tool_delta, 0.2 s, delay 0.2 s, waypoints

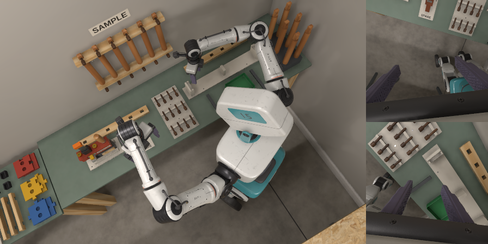R -87 1339 712, 0 100 0, 28 0 96, 67. L -291 1146 278, 0 100 0, 60 0 80, 128. Base. Camera 1631, -11 94 32, 99 12 0

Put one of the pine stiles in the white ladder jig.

R492590554499500475500 L500499500 B499500500
